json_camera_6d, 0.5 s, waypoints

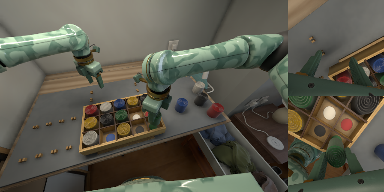R 42 69 419, 0 65 76, 49 -66 57, 41. L -239 -65 532, 0 65 76, 87 38 -31, 63. Base. Camera 495, 0 -65 -76
{"right": {"position": [0.042, 0.069, 0.419], "rotation": [-0.872, -0.370, 0.320, 0.489, -0.662, 0.569], "gripper": 0.041}, "left": {"position": [-0.239, -0.065, 0.532], "rotation": [0.489, -0.665, 0.564, 0.872, 0.375, -0.314], "gripper": 0.063}, "base": [0.000, 0.000, 0.000]}

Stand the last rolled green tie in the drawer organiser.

{"right": {"position": [0.042, 0.101, 0.455], "rotation": [-0.871, -0.374, 0.319, 0.491, -0.658, 0.570], "gripper": 0.034}, "left": {"position": [-0.239, -0.065, 0.532], "rotation": [0.489, -0.660, 0.571, 0.873, 0.372, -0.317], "gripper": 0.063}, "base": [0.000, 0.000, 0.000]}
